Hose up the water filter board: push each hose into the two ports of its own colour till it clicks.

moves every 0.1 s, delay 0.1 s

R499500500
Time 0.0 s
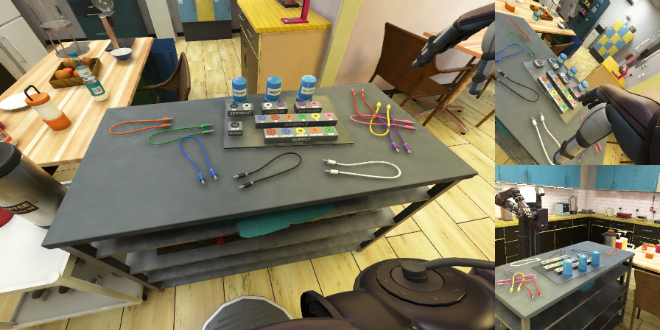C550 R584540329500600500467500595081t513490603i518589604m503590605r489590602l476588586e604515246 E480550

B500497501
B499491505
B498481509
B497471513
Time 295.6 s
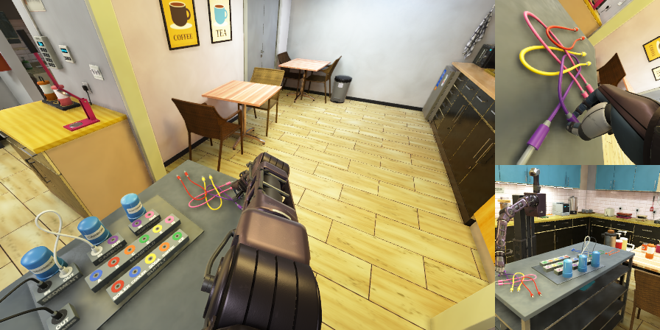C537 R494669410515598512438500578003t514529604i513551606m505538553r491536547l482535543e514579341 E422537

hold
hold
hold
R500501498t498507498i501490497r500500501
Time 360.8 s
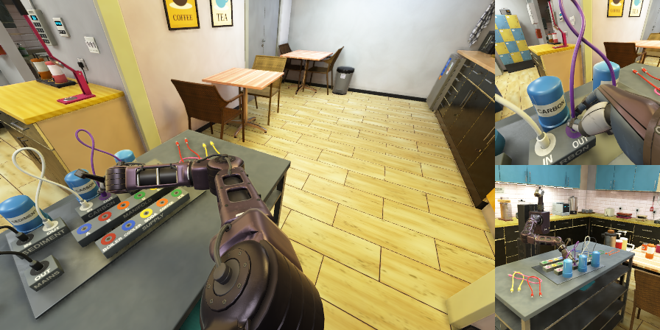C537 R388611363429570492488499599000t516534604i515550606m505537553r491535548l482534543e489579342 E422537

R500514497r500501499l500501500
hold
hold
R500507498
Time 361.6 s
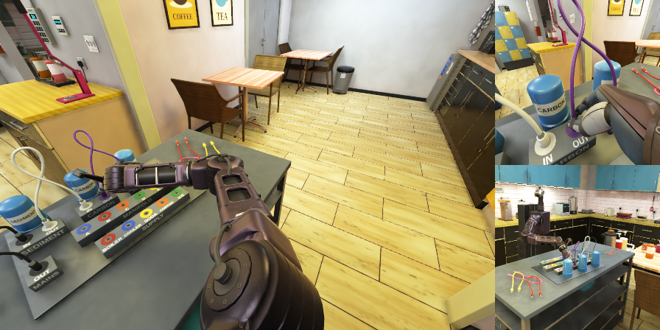C537 R388611362431572492488500599000t514534604i514549606m505537553r491536547l482535543e489579341 E422537

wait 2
R502497499
Rt502513494i502484493m500500502r500500501l500500501
Rt501499499i500497498m500500504r500499505l500499503
Rt500489500i499507499m500500506r500497506l501498504
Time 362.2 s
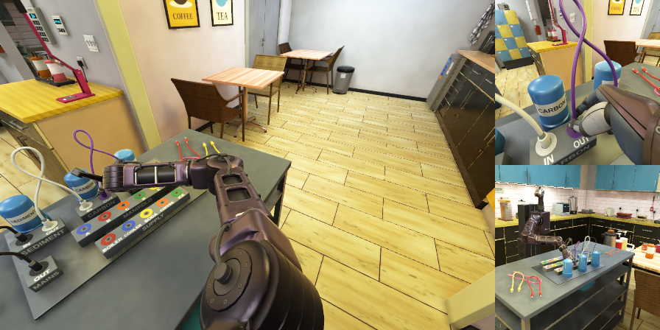C537 R388611362431572491488500599000t512534604i513549606m505537554r491536547l481535543e489579341 E422537

Rt500487501i499508500r500499506l501498505
Ri499508500
Rt500495500i500504500m500500502r500501503l500499503
Rt500499500i500501500m500500502r500500502
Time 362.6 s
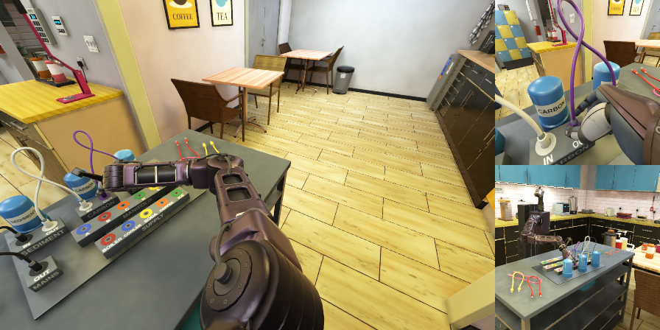C537 R388610362431572491487500599013t512522605i512557605m505537559r491534554l482533549e489579341 E422537

R501499499t500498500i500501500
R505494499m500500502
R509488500
R513477501
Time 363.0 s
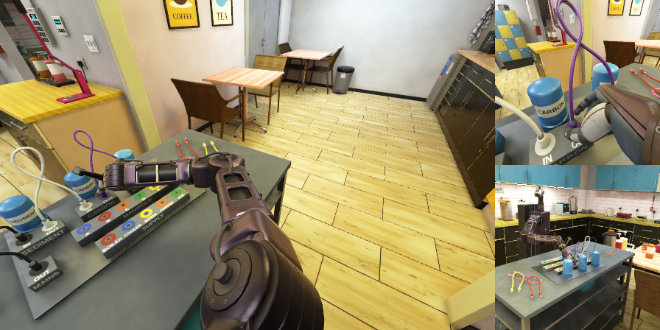C537 R389609362431572491488500599016t512520605i513559605m505537561r492534555l482532550e490578341 E422537

R516467501
R516458501
R513454500
R508458500
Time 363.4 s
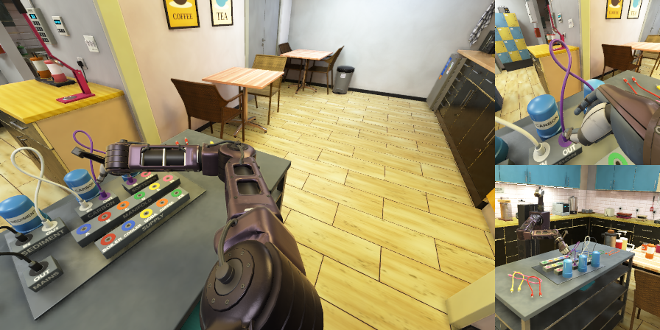C537 R395594363431572491488500599016t512519605i513559605m505537562r492534556l482532550e496572343 E422537

R505468499
R502482499
hold
R500499500
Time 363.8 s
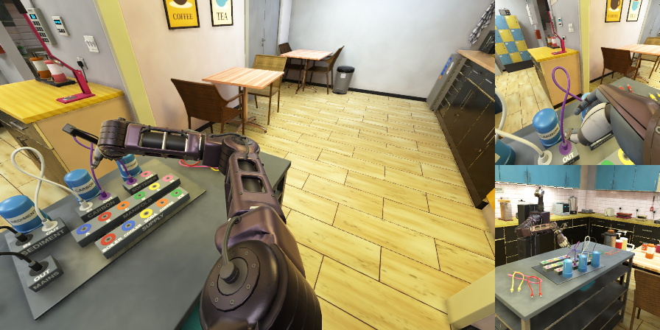C537 R397583363431572491487500599016t512519605i513559605m505537562r492534556l482532550e497568344 E422537

hold
R501500498
R506500495
R513499492
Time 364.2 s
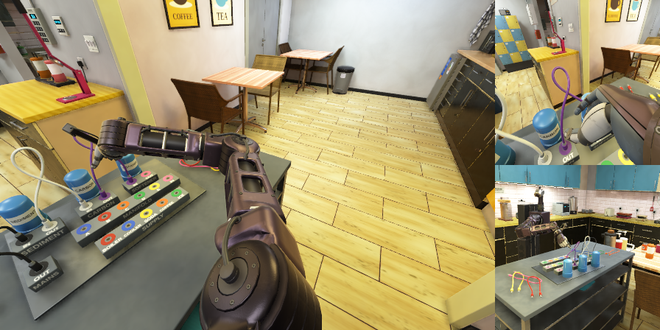C537 R398583363431572491488500599016t512519605i513559605m505537562r492534556l482532550e497568344 E422537

R523499486499500499500
R532499480498499499500
R538499477494499497500
R541499476490499495500
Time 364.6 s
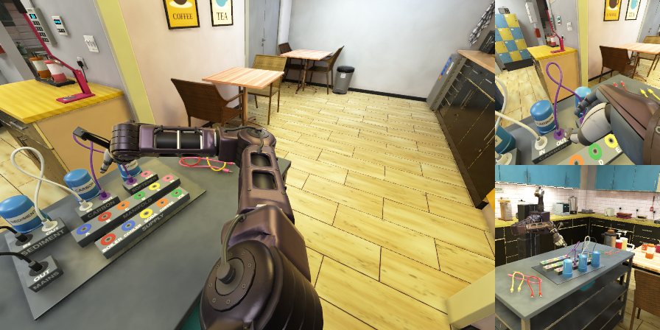C537 R408583357432572490487502599016t512519605i513559605m505537562r492534556l482532550e506563345 E422537

R543499475488499493500
R543499475487499493500
R542500475486499493500e538476490
R541500476487498494500
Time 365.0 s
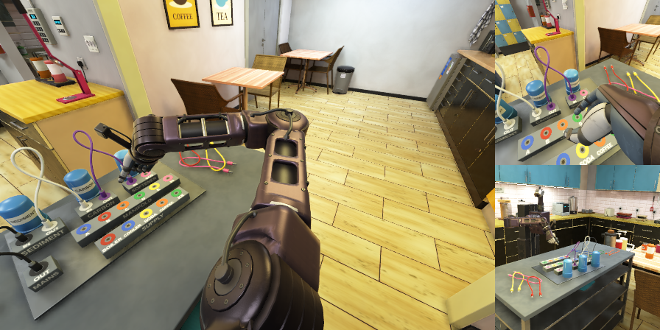C537 R426583347438575477488520597016t512519605i513559605m505537562r492534556l482532550e522552343 E422537

R535500479489498495500
R527500483491499495500
R514499490
R504500496
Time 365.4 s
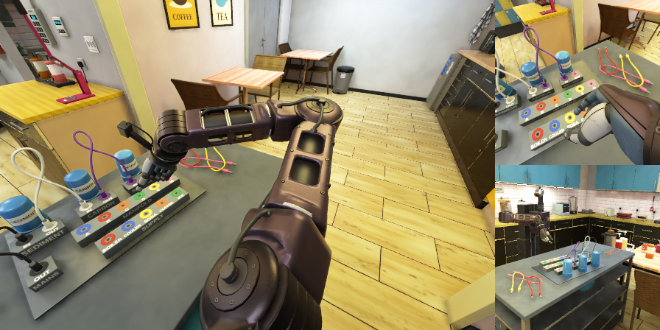C537 R440583338443575465488535593016t512519605i513559605m505537562r492534556l482532550e534544338 E422537

R499500499499500499500
hold
hold
hold
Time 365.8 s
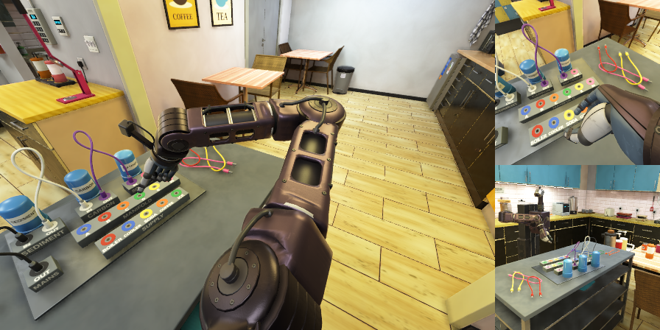C537 R440583338444575464488536593016t512519605i513559605m505537562r492534556l482532550e535543337 E422537

hold
R499501499
hold
hold
R499500499
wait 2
B500502500
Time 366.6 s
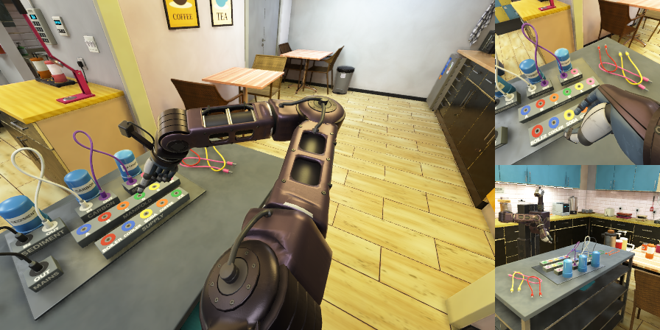C537 R440584338444575464488536593016t512519605i513559605m505537562r492534556l482532550e535544337 E422537

B501507499
B502515497
B503524496
B504532495
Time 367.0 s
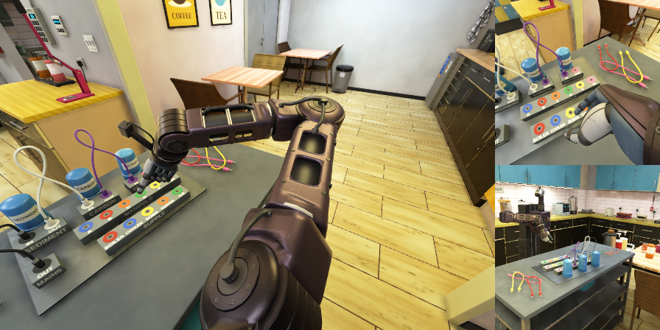C537 R440584338444575464488536593016t512519605i513559605m505537562r492534556l482532550e535544338 E422537

B505539493
B506546492
B506551491
B507556490
